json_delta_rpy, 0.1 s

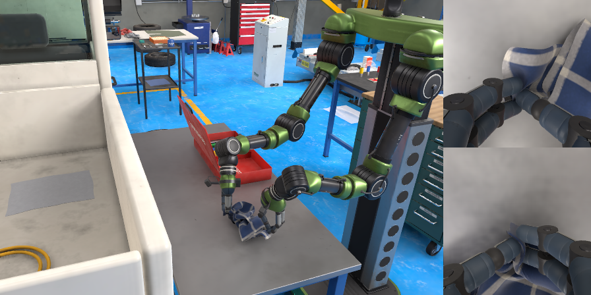R 673 41 873, 0 0 -100, -32 -95 0, 0, tips 0 -5 141, 12 8 144, -12 7 144. L 573 200 877, 0 0 -100, 49 -87 0, 0, tips 0 7 144, 12 -4 146, -12 -1 146. Base. Camera 1128 1123 1703, -33 -84 -44, -93 36 2

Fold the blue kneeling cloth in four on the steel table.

{"right": {"middle": {"middle_x": 0.0, "middle_y": -1.4, "middle_z": -1.2}}}
